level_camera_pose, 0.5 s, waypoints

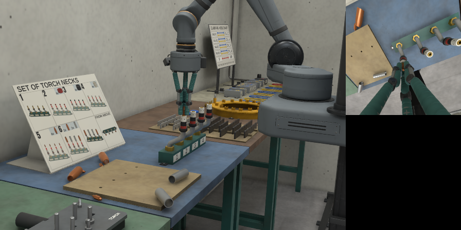R 47 302 1503, 1 100 0, 9 0 100, 9. Base. Camera 475, 1 21 98, 100 -3 0
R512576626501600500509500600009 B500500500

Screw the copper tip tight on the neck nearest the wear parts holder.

R512575626501600500510500600024
